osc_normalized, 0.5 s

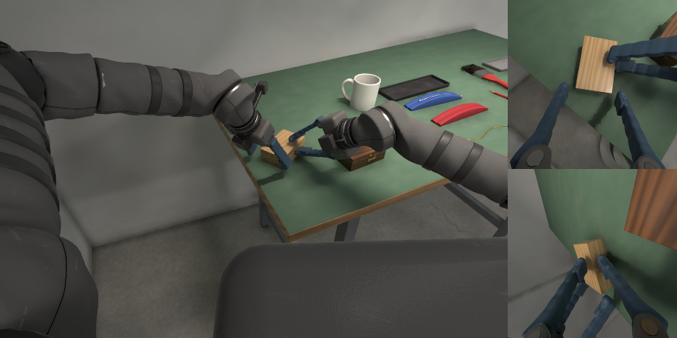R 695 45 45, 59 56 -58, -42 -39 -82, 22. L 655 125 43, 40 -30 -87, -59 -80 0, 91. Camera 42 143 529, 76 3 -65, 0 -100 -4

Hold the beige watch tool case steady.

[-0.007, -0.031, 0.014, 0.000, 0.000, 0.000, 0.29, 0.067, -0.059, -0.069, 0.000, 0.000, 0.000, -0.47]
